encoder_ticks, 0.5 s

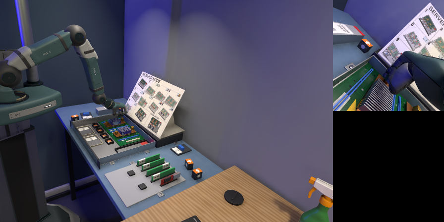R joints -75 56 111 -40 0, 197 563 895, 7 25 -97, 25 93 26, 0, tips 21 44 80, 18 48 124, 6 44 75. Torso joints 766. Base. Camera 1090 -450 1548, -45 80 -40, 85 52 9
1197,2690,3313,1595,2045,0,21,44,80,18,48,124,6,44,75,766,0,0,2048

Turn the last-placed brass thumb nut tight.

1221,2696,3314,1586,2046,0,21,45,80,17,49,125,6,44,75,765,0,0,2048
